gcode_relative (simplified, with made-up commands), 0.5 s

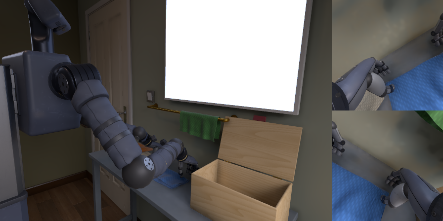R 546 -317 38, 9 13 -99, 99 -14 7, 37, tips 15 21 124, 21 73 125, 4 73 125, -13 73 121, -28 75 109. L 575 -124 39, 5 -15 -99, -99 14 -7, 35, tips 15 -22 124, 21 -72 125, 4 -72 126, -13 -73 122, -28 -75 109. Camera -224 -815 506, 77 62 -15, 63 -77 1

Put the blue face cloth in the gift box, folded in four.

T1 G91 G1 X1.6 Y-0.1 Z10.8 A0.0 B0.0 C0.0 S41.6
T1 M100 (thumb) 0.0 -1.0 0.0
T1 M100 (middle) 0.0 0.9 0.0
T1 M100 (little) 0.0 1.0 0.0
T2 G91 G1 X1.0 Y0.3 Z10.5 A0.0 B0.0 C0.0 S40.8
T2 M100 (thumb) 0.0 1.4 0.0
T2 M100 (index) 0.0 -1.4 0.0
T2 M100 (middle) 0.0 -1.2 0.0
T2 M100 (ring) 0.0 -1.3 0.0
T2 M100 (little) 0.3 -1.3 0.0
